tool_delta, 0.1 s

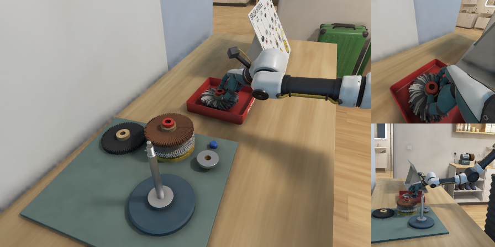R 92 435 697, -55 83 2, 2 0 100, 21, tips 17 22 107, 17 70 108, 6 45 63, -10 43 56, -22 42 51. Base. Camera 1250, -4 62 78, 100 6 0

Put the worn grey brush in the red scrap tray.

R490500514500500500485t502517494i502484493m500500500r500499500l500500500 B500500500
